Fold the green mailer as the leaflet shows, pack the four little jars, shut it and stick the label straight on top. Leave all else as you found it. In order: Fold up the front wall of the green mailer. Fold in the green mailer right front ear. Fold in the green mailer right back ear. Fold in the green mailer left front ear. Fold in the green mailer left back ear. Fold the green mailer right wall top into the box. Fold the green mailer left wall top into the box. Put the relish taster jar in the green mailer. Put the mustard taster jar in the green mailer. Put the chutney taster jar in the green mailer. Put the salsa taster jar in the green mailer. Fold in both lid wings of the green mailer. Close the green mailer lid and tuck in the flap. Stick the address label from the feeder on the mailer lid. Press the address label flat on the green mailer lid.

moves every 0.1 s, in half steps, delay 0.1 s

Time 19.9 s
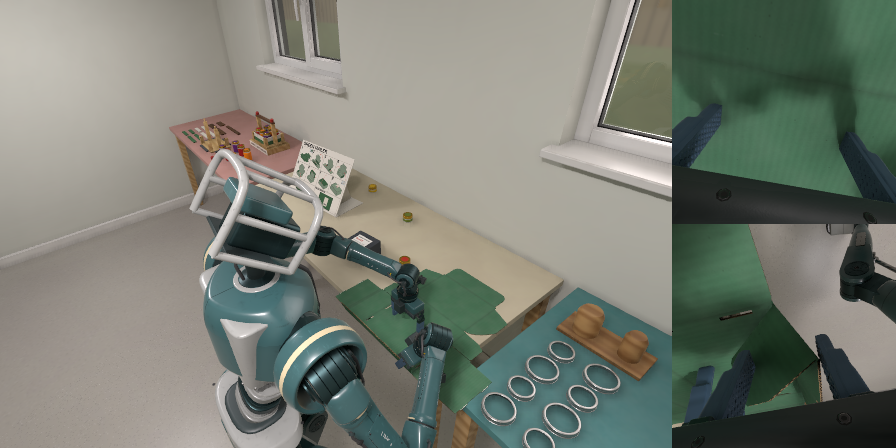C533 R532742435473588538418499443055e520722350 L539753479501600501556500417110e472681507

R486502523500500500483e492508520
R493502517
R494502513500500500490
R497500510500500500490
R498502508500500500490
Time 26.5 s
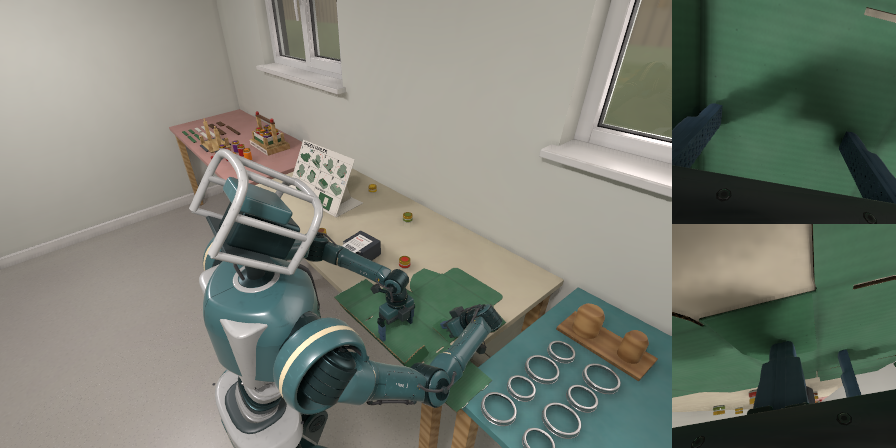C533 R569750472461573556418500443000e537705388 L529754473500600500582500557109e466688509

hold
hold
R500496500 L498476499
R503480499e497504497 L498436499
R503464497 L499408504
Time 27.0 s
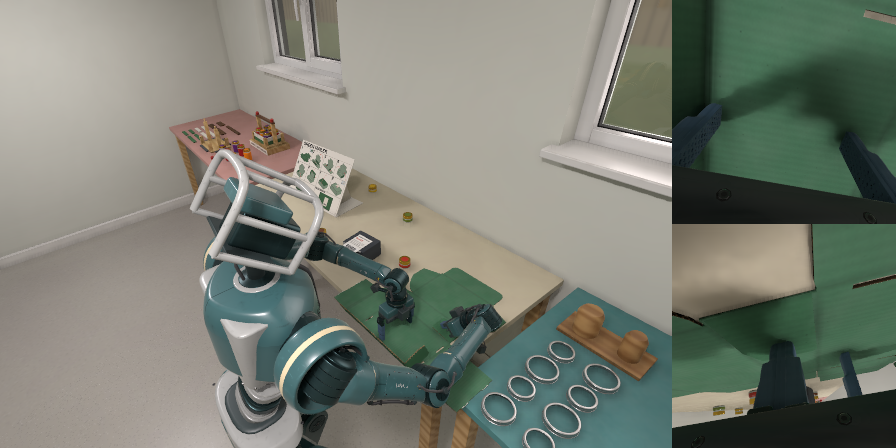C533 R569750472461573556418500443000e537705388 L529750473500600500582500557110e465688510

R501458496 L491410510500500500487
R504460495 L478430524
R504460495 L462448541500500500470
R503458497 L445460554
R497462495498500499526 L434466557498500499468
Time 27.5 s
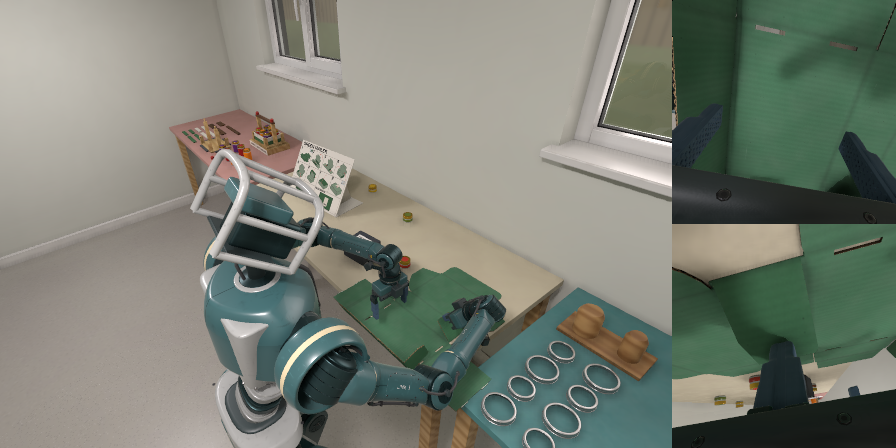C533 R570739471461574556418500443000e538704386 L523731479500600500582500557104e462679517

R469482490485500489500 L421482530489500495500
R440502485471500480540 L410496501481500488484
R421510484462500473540 L404504485476500484500
R422510482460500473540e483516501 L405504483474500483497
R424512482460500473540 L405506481474500483500
